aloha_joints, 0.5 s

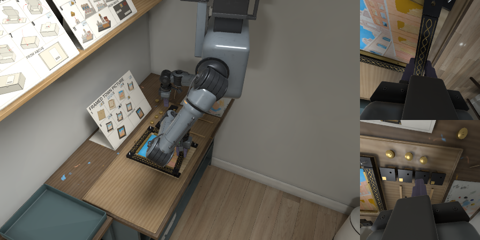R joints -18 -4 15 107 -16 -88 0, 311 -306 103, 0 0 -100, 0 -100 0, 0. L joints 34 26 -97 109 -71 -58 68, 158 78 95, 0 0 -100, -99 13 0, 29. Torso joints 645. Base. Camera 29 1192 1370, 9 -73 -68, -99 -15 2
[0.585, 0.461, -1.694, 1.899, -1.240, -1.015, 1.184, 0.31, -0.321, -0.076, 0.265, 1.862, -0.274, -1.529, -0.003, 0.00, 0.645, 0.000, 0.000, 0.000]

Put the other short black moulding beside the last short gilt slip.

[0.568, 0.370, -1.776, 1.806, -1.137, -1.031, 1.002, 0.00, -0.320, -0.077, 0.267, 1.862, -0.274, -1.529, -0.004, 0.00, 0.645, 0.000, 0.000, 0.000]
